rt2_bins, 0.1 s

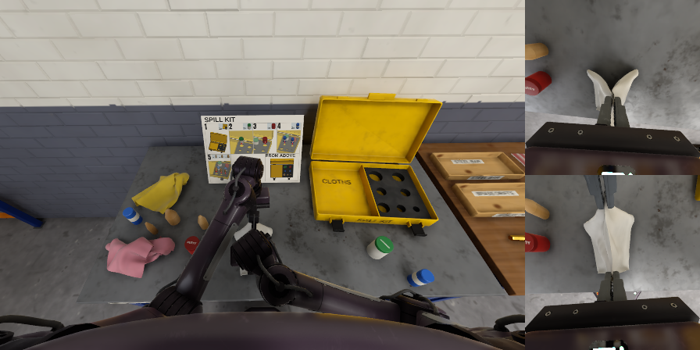R 310 24 140, 21 2 -98, 7 -100 0, 2. L 438 33 140, -21 -2 -98, 7 -100 0, 5. Base. Head 0 52. Camera 130 0 762, 62 0 -78, 0 -100 0

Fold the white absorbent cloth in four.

0 128 128 135 128 128 128 255 128 128 135 128 128 128 240 128 128 128 128 128
